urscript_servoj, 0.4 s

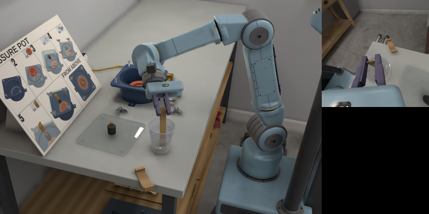R joints -28 11 -5 101 32 105 34, 368 325 142, -44 79 -43, 87 49 1, 17. Torso joints 255. Camera 132 1173 732, 22 -81 -55, -96 -29 3
servoj([-0.4932, 0.1921, -0.0929, 1.7577, 0.5594, 1.8278, 0.5981])
rq_move(195)
set_torso([0.255])

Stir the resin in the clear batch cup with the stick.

servoj([-0.4514, 0.2261, -0.0960, 1.7114, 0.5205, 1.8854, 0.5623])
rq_move(253)
